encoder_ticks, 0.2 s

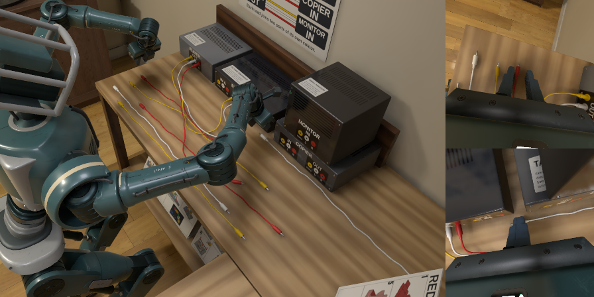R joints 101 28 -106 71 81 -63 50, 668 -175 71, 49 -1 -87, -4 -100 -1, 0. L joints 116 45 -118 92 -95 100 -48, 500 359 99, 1 50 -87, 100 1 1, 23. Torso joints 256. Base. Camera -39 -844 993, 42 53 -73, 80 -60 2
3199,2364,847,2859,2965,1335,2622,0,3363,2561,706,3096,966,3188,1501,23,256,0,0,2048

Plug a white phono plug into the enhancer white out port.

3198,2363,847,2859,2964,1335,2623,0,3362,2561,706,3095,966,3188,1499,23,256,0,0,2048
